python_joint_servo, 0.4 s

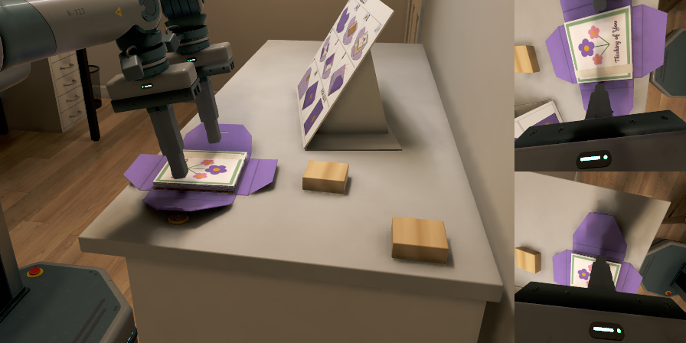R joints 91 48 -91 118 82 -83 -23, 580 -220 866, 18 5 -98, -98 -5 -19, 0. L joints 127 -8 -141 98 -57 36 170, 595 -57 862, 19 -2 -98, -98 -5 -18, 0. Torso joints 603. Base. Camera 848 -934 1224, -17 88 -44, 98 18 -2
right.servo_j([1.593, 0.836, -1.586, 2.055, 1.424, -1.456, -0.398])
right.gripper.move(0.000)
left.servo_j([2.224, -0.140, -2.458, 1.718, -0.993, 0.635, 2.963])
left.gripper.move(0.000)
torso.move(0.603)
base.move(0.000, 0.000, 0.000)

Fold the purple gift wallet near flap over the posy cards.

right.servo_j([1.568, 0.916, -1.543, 2.263, 1.588, -1.392, -0.277])
left.servo_j([2.095, -0.008, -2.330, 1.620, -0.893, 0.689, 2.782])
